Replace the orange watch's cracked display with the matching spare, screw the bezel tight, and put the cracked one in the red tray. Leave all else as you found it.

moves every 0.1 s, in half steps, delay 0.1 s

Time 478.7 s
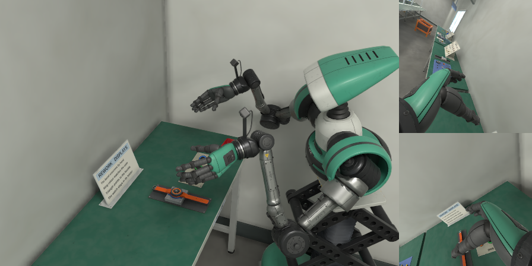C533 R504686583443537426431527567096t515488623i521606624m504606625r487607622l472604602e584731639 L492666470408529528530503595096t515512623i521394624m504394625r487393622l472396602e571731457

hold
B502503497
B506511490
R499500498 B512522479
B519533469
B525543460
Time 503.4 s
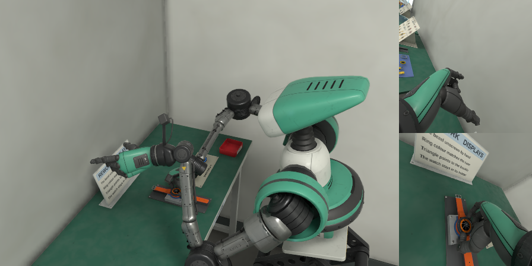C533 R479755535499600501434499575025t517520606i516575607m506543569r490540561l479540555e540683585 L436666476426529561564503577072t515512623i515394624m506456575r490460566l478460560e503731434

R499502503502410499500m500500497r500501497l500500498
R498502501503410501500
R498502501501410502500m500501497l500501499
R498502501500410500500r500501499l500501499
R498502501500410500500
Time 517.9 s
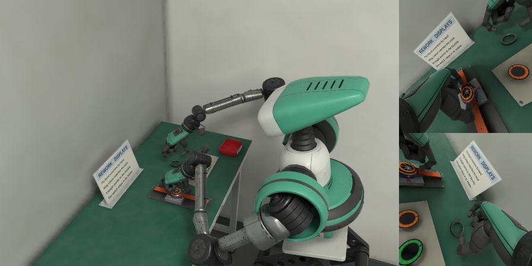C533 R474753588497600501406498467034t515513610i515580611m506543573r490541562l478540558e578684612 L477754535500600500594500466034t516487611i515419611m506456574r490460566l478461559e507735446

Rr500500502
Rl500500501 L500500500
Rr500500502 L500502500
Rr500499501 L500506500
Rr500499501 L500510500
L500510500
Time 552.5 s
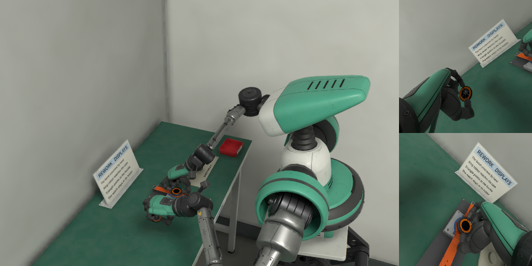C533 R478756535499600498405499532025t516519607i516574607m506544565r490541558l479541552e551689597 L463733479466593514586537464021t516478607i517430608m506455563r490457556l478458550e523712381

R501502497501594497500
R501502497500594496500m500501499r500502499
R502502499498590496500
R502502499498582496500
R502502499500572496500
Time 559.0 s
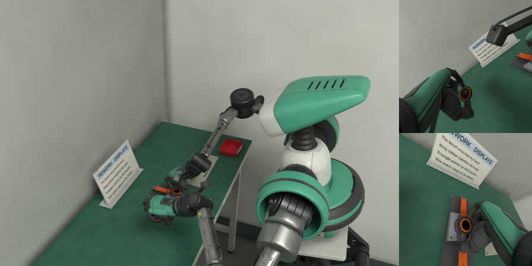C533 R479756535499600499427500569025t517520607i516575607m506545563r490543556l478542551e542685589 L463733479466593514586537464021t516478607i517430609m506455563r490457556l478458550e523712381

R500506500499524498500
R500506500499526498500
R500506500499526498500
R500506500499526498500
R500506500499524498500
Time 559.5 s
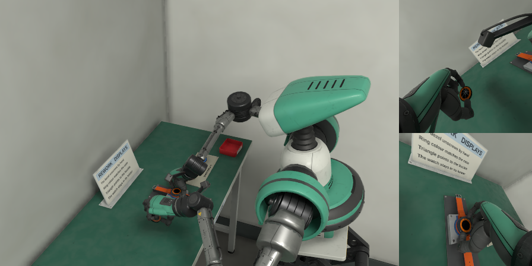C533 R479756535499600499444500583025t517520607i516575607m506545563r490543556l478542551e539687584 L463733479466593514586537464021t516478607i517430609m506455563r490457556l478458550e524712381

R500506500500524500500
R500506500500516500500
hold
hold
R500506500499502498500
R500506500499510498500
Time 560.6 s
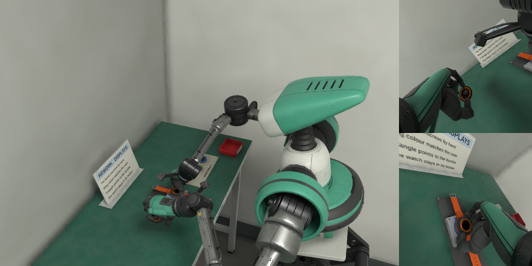C533 R479756535499600499462500593025t516520607i517575607m506545563r490543556l478542551e536689580 L463733479466593514586537464021t516478607i517430609m506455563r490457556l478458550e523712381

R500506500500504500500
R500506500500512500500
R502508499499518498500
R502508499499514498500
hold
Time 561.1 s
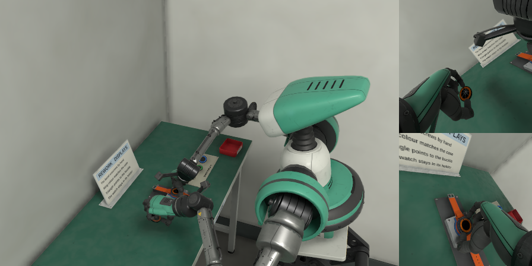C533 R479756535499600500470500595025t516521607i517575607m506545563r490543556l478542551e535689578 L463733479466593514586537464021t516478607i517430609m506455563r490457556l478458550e523712381

hold
R502506499497504499500
R502508499497512499500
R502508499499518498500
R502508499499514498500
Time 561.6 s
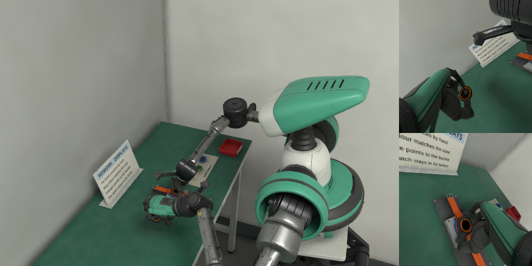C533 R479756535499600499475500597025t515521607i517575607m506545563r490543556l478542551e535690578 L463733479466593514586537464021t516478607i517430609m506455563r490457556l478458550e523712381

Ri503475489
hold
hold
R502508499500504500500
R502508499500512500500e496492491
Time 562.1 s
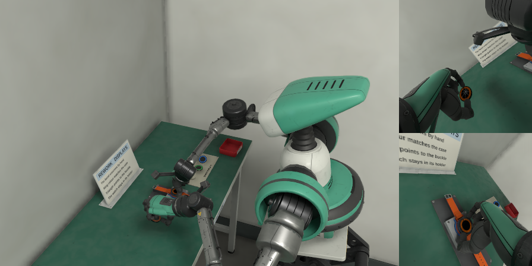C533 R479756534499600499479500598025t515520607i516575607m506545563r490543556l478542551e534691577 L463733479466593514586537464021t516478607i517430609m506455563r490457556l478458550e523712381

R502508499499518498500t505525488i505475490e491484484
R502508499499514498500e493488488
hold
hold
hold
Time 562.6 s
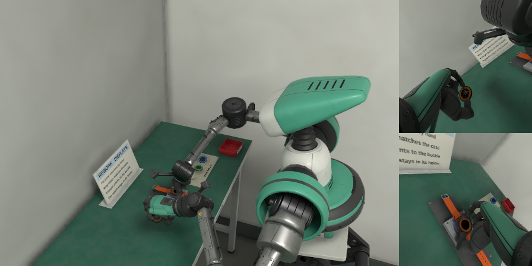C533 R479756534499600500488500599024t517521607i520575608m506545563r490543556l478542551e533688574 L463733479466593514585537464021t516478607i517430609m506455563r490457556l478458550e523712381

R498506501t502519492i500479492
R498506501497498499500t501507498i499493498
R498504501497494499500t500499500i501500500
R500502500499494498500t501498500i501501500
R500498500500490500500t500498500i501502500
R500496500500478500500t500498500i500502500
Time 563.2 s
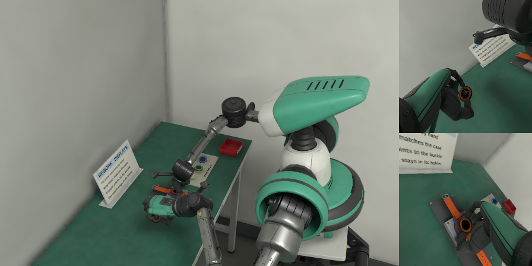C533 R479756535499600499485500599026t517519607i520576608m506545563r490543556l478542551e533688575 L463733479466593514586537464021t516478607i517430609m506455563r490457556l478458550e523712381

R500496500500462500500t499494502i499505505m500500502r500499501l500499501
R500494500500444500500i498506506m500499506r500499502
R500494500501428502500i497502502m500500506r500498506l501498505e530472546
R499496503501414502500t499499500i497499498m500500506r500499504l501499504
R499498503500406500500m500500505r500497504e550472564
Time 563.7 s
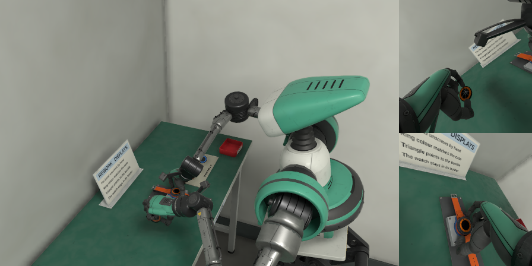C533 R479755534499600500449500586035t516513609i518582613m506544568r490542558l478540553e537684582 L463733479466593514586537464021t516478607i517430609m506455563r490457556l478458550e523712381

R501500502500402500500i499499499m500499504r500498504l501499503
R501498502499402503500e560482562
R501500502499402503500m500500502l501499502
R500498500498402501500m500500501r500501501l500500502
R498498501498404501500r500501501e543482532
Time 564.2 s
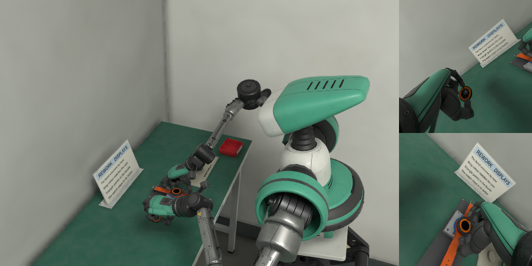C533 R479755535499600500402499517034t515513609i516580610m506543574r490539564l479538558e551679597 L463733479466593514586537464021t516478607i517430609m506455563r490457556l478458550e523712381

R498498501499406503500r500501501e525466513
R496498502499418503500
R495496504499430503500
R496498502498444501500
R496500502501456502500
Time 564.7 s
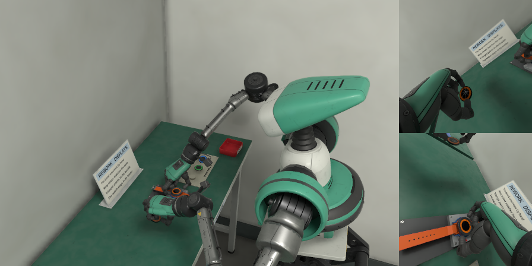C533 R479755535499600500417499444034t515513609i516580610m506543574r490540566l479539559e557674601 L463733479466593514586537464021t516478607i517430609m506455563r490457556l478458550e523712381

R500502500501470502500 Lt501497498i501507497
R500502500500484500500e501510502
hold
hold
hold
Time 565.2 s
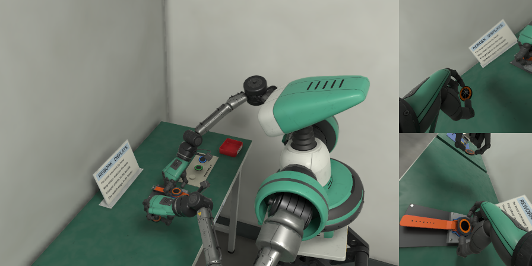C533 R478755535499600499433499426034t515513609i516580610m506543574r490540566l479539559e557677601 L463733479466593514586537464021t517478607i517430608m506455563r490457556l478458550e523712381

R500504500t501506497i500495497
R500506500
R500506500t501505498i501496498
Rt501505500i501496500
Rt500504500i500496499
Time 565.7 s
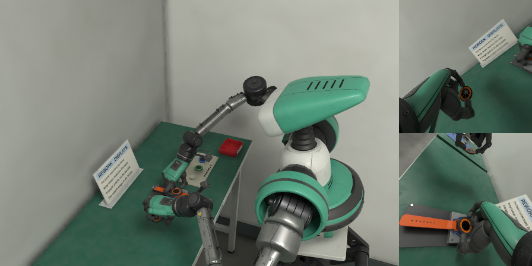C533 R478756535499600499433499426026t516519606i516576608m506543574r490540566l479539559e556678601 L463733479466593514586537464021t517478607i517430608m506455563r490457556l478458550e523712381

Rt501513497i502487495m500500497r500500498l500501498
Rt502522493i504479490r500500497l501500497
Rt503525491i505477489m500500497r500500497l501501497
Rt503525490i505476488m500500497r500500497l501501497 Lt498496498
Rt502525490i503475488m500500497r500500497
Rm500500497r500500497l500500498
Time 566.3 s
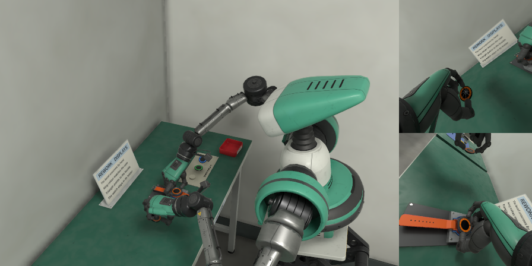C533 R478756535499600499432499426024t518521607i520575608m506544570r490540562l479540556e557678601 L463733479466593514586537464021t517478607i517430608m506455563r490457556l478458550e523712381

Rm500500497r500500497l500500498
R500502500500502500500
R500502500500510500500m500500497r500501498l500501498
R500500500500518500500
R500500500500524500500
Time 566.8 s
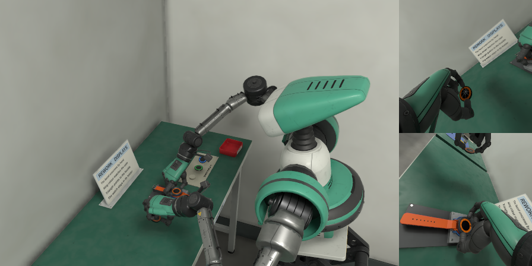C533 R478756535499600500431499428024t516520607i516574607m506544566r490540558l479540553e556677601 L463733479466593514586537464021t516478607i517430608m506455563r490457556l478458550e523712381

R500502500500526500500t504526489m500501498r499501499l500501499
R500502500500526500500e497472493
R498502501500526500500
R498502501500526500500r500501499
R498502501500526500500
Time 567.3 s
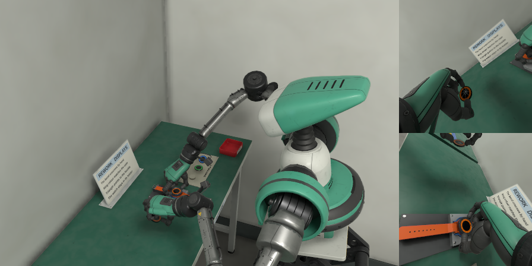C533 R479756535499600500418499443024t512521607i516575608m506545563r490542557l478542551e556671600 L463733479466593514586537464021t516478607i517430608m506455563r490457556l478458550e523712381

R498502501499528498500
R500502500499526498500
R498502501500518500500t511525489r500501499
hold
hold
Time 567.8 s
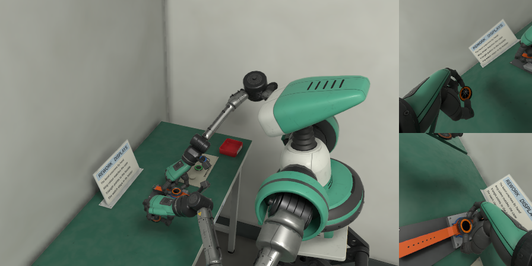C533 R479756535499600500409499459024t509521607i518574608m506545563r490543556l478542551e556672600 L463733479466593514586537464021t516478607i517430608m506455563r490457556l478458550e523712381

hold
R500502500500510500500t513526488i503476488
R500502500500520500500
R500502500499520498500
R501502497499514498500
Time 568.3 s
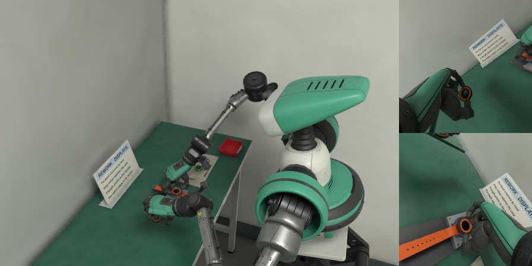C533 R478756535499600500407499464024t509521607i519574608m506545563r490543556l478542551e556673600 L463733479466593514586537464021t516478607i517430608m506455563r490457556l478458550e523712381

Rt514526488
hold
hold
R500500500500500500500t515526488i501476489
hold
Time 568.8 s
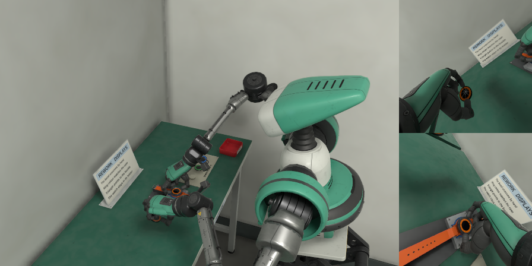C533 R478756535499600499405499468024t510521607i519574608m506545563r490543556l478542551e556673600 L463733479466593514586537464021t516478607i517430608m506455563r490457556l478458550e523712381

hold
hold
hold
R500500500500500500500
hold
hold
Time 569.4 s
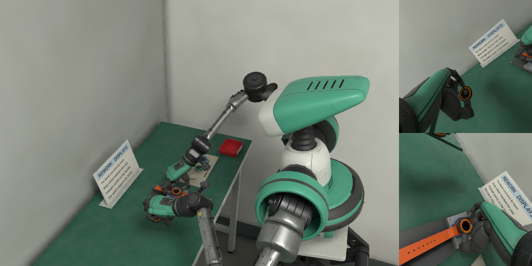C533 R479756535499600500406499465024t512521608i516575608m506545563r490543556l478542551e556673600 L463733479466593514586537464021t516478607i517430608m506455563r490457556l478458550e523712381

hold
R500502500500508500500t510522492i503480492
R500504500t505509498i501492498
Rt500499500i500501500
R501502502500502500500
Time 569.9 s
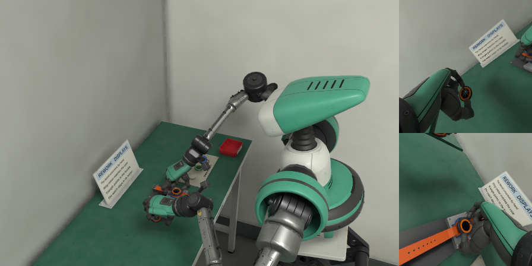C533 R479756535499600499406499466025t512520607i517575608m506545563r490543556l478542551e556673600 L463733479466593514586537464021t516478607i517430608m506455563r490457556l478458550e523712381

R501492502t499498500i499502500
R500478500t499497500i499503500 L499500503
R500460500500504500500t500494502i499505503m500500501r500499501l500500501 L500500515500502500500
R502446504500506500500t501495502i499504502m500499505r500498504l501498503 L499502533
R511430521502508504500t503497501m500498507l501498505e534468514 L498502557500504500500
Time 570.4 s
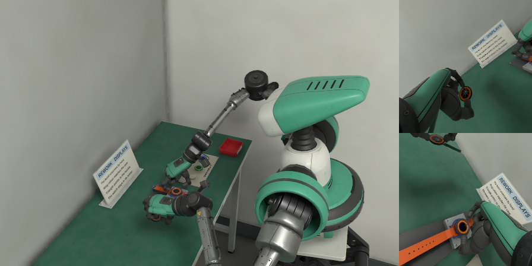C533 R479751535499600499405499467032t512515609i515580610m506545564r490542556l478542551e557671600 L463733481466593515585537463021t516478607i517430608m506455563r490457556l478458550e523714382

R523424540504510509500m500499507r500499506l500499503e561464527 L498504579500506500500
R539436562505510517500i500499500m500500506r500499505l500500502 L498506594501508502500
R550454579508508525500t501500500r500499504l500500502 L498506600501508502500
R556470587509508527500r500500502 L497508603500508500500
R556472587510508528500m500500501r500500502l500500502 L495506604500508500500
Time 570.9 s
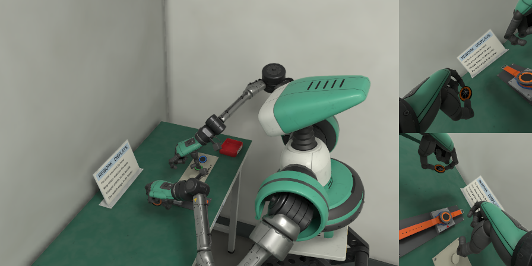C533 R486735549485599504404486475033t515514609i515580610m506543573r490540564l478540556e574667609 L462735502467593517583537459021t516478607i517430608m506455563r490457556l478458550e514728402

R555472585510508528500l500500502 L495506604501510502500
R555474585509506527500 L498506598501508502500e475510586
R551476581508506525500 L498506590501508502500
R542478571509506522500 L497506577500506500500
R533484553507506517500l501499501 L497504560502504499500
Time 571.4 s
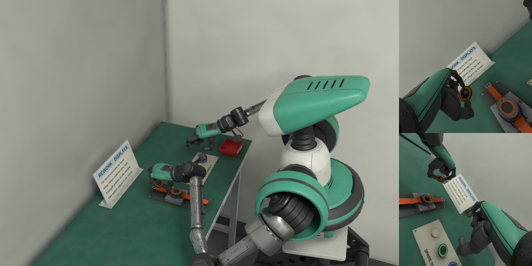C533 R499728571462591513409465479033t515514609i515580610m506543574r490540566l478540559e609682614 L461737528468593518580537452021t516478607i517430608m506455563r490457556l478458550e507733426

R522488536505504511500 L497502540503504501500
R510494520 L498502520
hold
R500500500
hold
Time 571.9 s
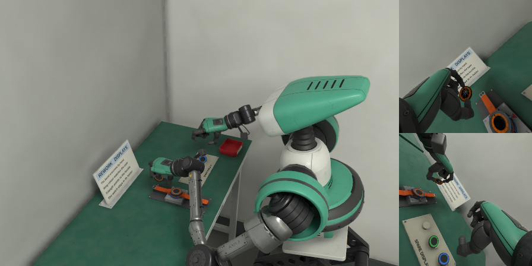C533 R502726578456588516411459480033t515514609i515580610m506543574r490540566l479539560e622689611 L460738535468593520579538451021t516478607i517430608m506455563r490457556l478458550e506734434

hold
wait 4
Le489486494
Le472468485
Le464452480
L502500499499500498500e464446480
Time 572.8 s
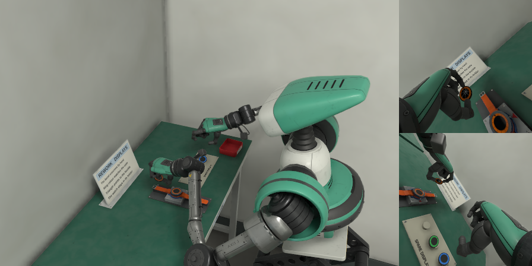C533 R502726578456588516411459480033t515514609i515580610m506543574r490540566l479539560e622689611 L460737535468593520578538451021t516478607i517430608m506455563r490457556l478458550e504731433

Le467444483
Le476458488
L499500498
hold
hold
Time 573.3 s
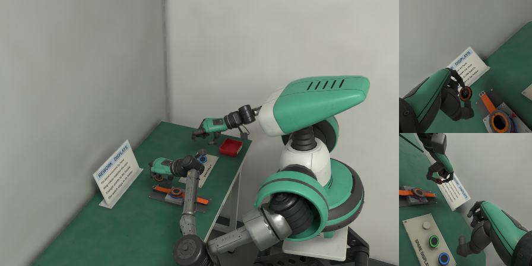C533 R502726578456588516411459480033t515514609i515580610m506543574r490540566l479539560e622689611 L460738535468593520579537451021t516478607i517430608m506455563r490457556l478458550e497720429

hold
B500500497
B500500489
B500500477
B500500464
B500500453
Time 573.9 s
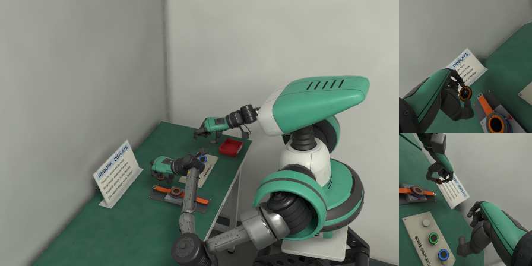C533 R505726580457588518410459482033t515514609i515580610m506543574r490540566l479539560e626689610 L462738539469593521577537449021t516478607i517430608m506455563r490457556l478458550e495720432

B500500443
B500500435
B500500427
B500500422
B500500419
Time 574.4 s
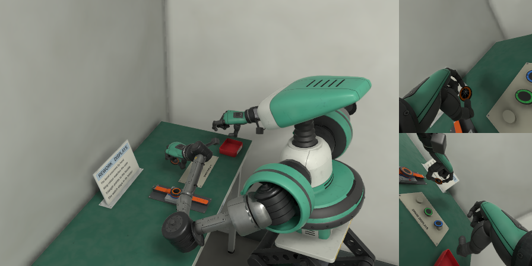C533 R527726597461588526409459501033t515514609i515580610m506543574r490540566l479539560e652689601 L476738566474593527565537434021t516478607i517430608m506455563r490457556l478458550e487720454

B500500418
B500500417
B500500419
B500500424
B500500430
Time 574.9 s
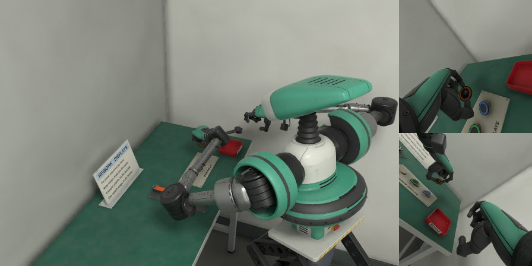C533 R563726612470588536413459528033t515514609i515580610m506543574r490540566l479539560e683689580 L505738597483593533543537418021t516478607i517430608m506455563r490457556l478458550e483720487

B500500438
B500500447
B500500457
B500500468
B500500480
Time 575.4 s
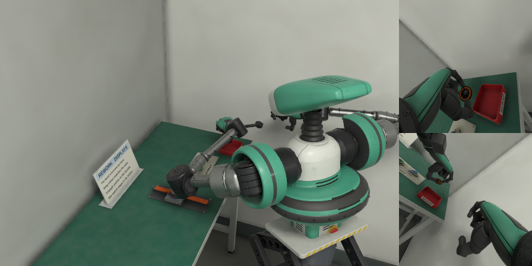C533 R591726616479588542421459545033t515514609i515580610m506543574r490540566l479539560e702689559 L531738614490593536525537410021t516478607i517430608m506455563r490457556l478458550e486720511

hold
hold
hold
hold
hold
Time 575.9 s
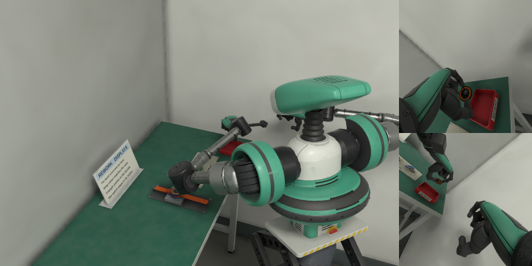C533 R595726616480588543422459548033t515514609i515580610m506543574r490540566l479539560e704689556 L535738616491593536521537410021t516478607i517430608m506455563r490457556l478458550e487720515

L500512504497500499500
L498524512495500498500
L498538516493500499500
L497544519491500499500
L497544519490500498500
